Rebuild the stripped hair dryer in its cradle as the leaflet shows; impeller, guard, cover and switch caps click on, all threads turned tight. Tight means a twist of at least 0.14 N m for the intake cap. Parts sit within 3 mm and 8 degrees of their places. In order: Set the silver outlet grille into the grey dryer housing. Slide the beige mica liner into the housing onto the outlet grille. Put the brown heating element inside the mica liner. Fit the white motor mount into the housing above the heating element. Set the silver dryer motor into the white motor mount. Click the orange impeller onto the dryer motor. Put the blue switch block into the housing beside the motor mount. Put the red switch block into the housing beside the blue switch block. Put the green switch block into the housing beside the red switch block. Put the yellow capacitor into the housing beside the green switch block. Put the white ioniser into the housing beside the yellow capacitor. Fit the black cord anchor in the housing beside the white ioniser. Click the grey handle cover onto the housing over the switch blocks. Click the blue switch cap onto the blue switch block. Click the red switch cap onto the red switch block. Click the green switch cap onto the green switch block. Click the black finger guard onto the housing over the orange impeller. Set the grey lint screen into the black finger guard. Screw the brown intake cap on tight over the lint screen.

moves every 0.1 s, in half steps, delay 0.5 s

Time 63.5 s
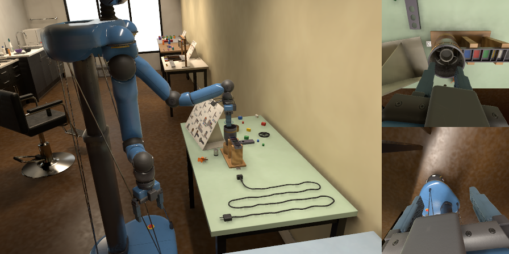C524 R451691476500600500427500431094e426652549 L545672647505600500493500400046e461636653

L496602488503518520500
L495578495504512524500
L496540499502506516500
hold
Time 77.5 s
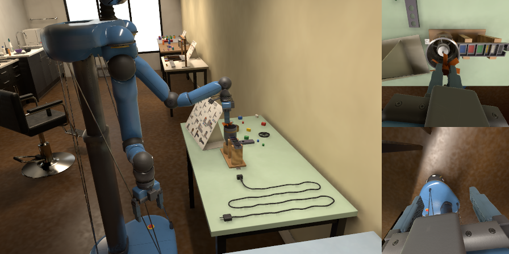C524 R451691476500600500427500431094e426652549 L549670646501600500496500400014e471629652

hold
L502504500
hold
hold
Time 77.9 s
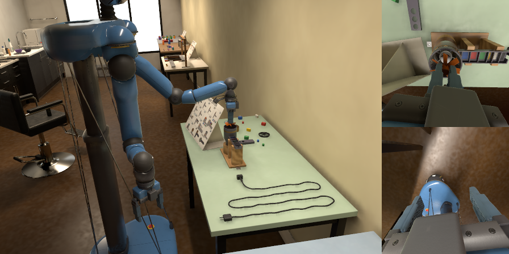C524 R450691476500600500427500431094e426652549 L550670647500600500496500400014e472628652

hold
L500514500
L500530500
L500530500
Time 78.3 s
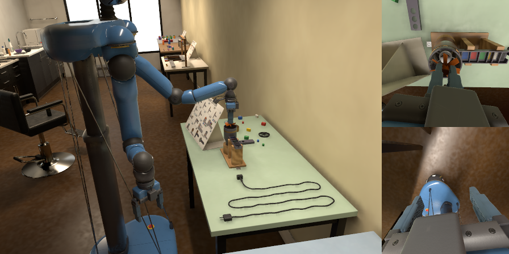C524 R451691476500600500427500431094e426652549 L551671647500600500496500400014e472628652

L500524500
L498518500
L498516500
L498516500
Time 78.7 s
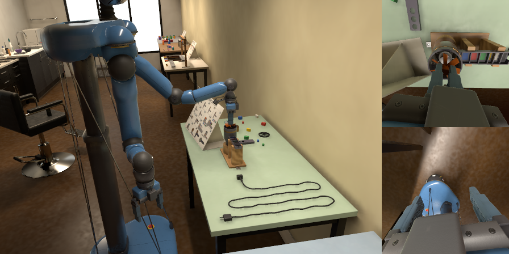C524 R450691476500600500427500431094e426652549 L550674646500600500496500400014e472628652

L500516500
L500510500
hold
hold
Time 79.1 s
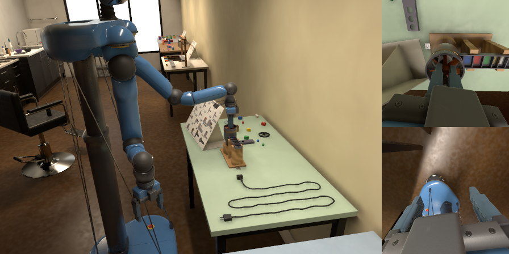C524 R450691476500600500427500431094e426652549 L550678647500600500496500400014e471629652

L500510500
L500516500
L500522500
L500528500
hold
